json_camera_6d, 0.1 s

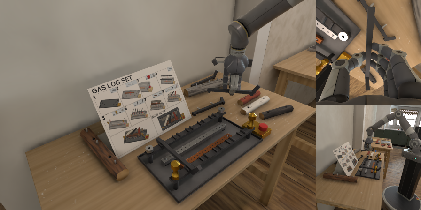R 347 -75 1019, 6 81 58, 22 -58 79, 7, tips 0 -16 175, 30 14 178, 0 14 178, -30 14 178. Base. Camera 644, -6 -84 -54
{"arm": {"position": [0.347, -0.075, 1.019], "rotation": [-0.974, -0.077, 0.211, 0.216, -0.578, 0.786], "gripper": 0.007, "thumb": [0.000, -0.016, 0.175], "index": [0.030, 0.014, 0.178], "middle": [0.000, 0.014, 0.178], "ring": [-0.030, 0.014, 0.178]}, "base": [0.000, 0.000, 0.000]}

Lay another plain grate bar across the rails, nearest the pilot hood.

{"arm": {"position": [0.327, -0.066, 0.959], "rotation": [-0.903, -0.184, 0.387, 0.422, -0.543, 0.726], "gripper": 0.000, "thumb": [0.000, 0.022, 0.151], "index": [0.030, -0.008, 0.168], "middle": [0.000, -0.006, 0.168], "ring": [-0.030, -0.007, 0.169]}, "base": [0.000, 0.000, 0.000]}
